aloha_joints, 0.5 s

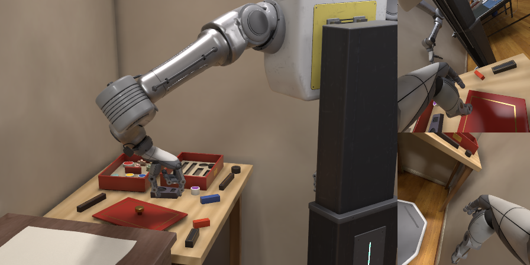R joints -38 26 -30 122 -1 -48 9, 224 -245 766, -12 -6 -99, 93 35 -13, 104, tips 9 -10 133, 25 112 135, 7 113 135, -11 113 131. L joints -19 69 -16 126 93 -71 -91, 247 382 888, 0 -3 -100, 40 92 -3, 28, tips 14 -20 134, 16 -81 135, 7 -47 80, -11 -43 71. Torso joints 882. Base. Camera -1106 1040 1519, 83 -47 -29, -50 -87 -2
[-0.329, 1.213, -0.283, 2.202, 1.631, -1.240, -1.582, 0.27, 0.014, -0.020, 0.134, 0.016, -0.081, 0.135, 0.007, -0.047, 0.080, -0.011, -0.043, 0.071, -0.666, 0.452, -0.517, 2.132, -0.023, -0.831, 0.152, 1.00, 0.009, -0.010, 0.133, 0.025, 0.112, 0.135, 0.007, 0.113, 0.135, -0.011, 0.113, 0.131, 0.882, 0.000, 0.000, 0.000]

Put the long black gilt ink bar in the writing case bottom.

[-0.616, 1.300, -0.321, 2.351, 1.470, -1.199, -1.830, 0.27, 0.014, -0.019, 0.134, 0.016, -0.081, 0.135, 0.007, -0.047, 0.080, -0.011, -0.044, 0.071, -0.665, 0.451, -0.517, 2.131, -0.024, -0.830, 0.151, 1.00, 0.009, -0.010, 0.133, 0.025, 0.112, 0.135, 0.007, 0.113, 0.135, -0.011, 0.113, 0.131, 0.883, 0.000, 0.000, 0.000]
